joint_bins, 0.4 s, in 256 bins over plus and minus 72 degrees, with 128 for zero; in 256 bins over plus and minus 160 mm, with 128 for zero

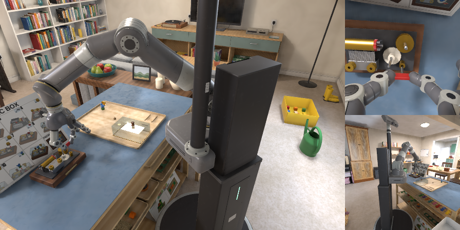R joints -69 44 -14 82 -7 66 87, 379 548 916, 0 -1 -100, 61 -79 1, 21, tips 0 -24 176, 30 100 175, 0 20 178, -30 107 171. Torso joints 746. Base. Camera -539 561 1566, 72 -45 -54, -53 -85 0

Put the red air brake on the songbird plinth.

129 129 128 128 129 127 129 11 128 128 128 128 128 128 128 128 128 128 128 128 128 128 128 128
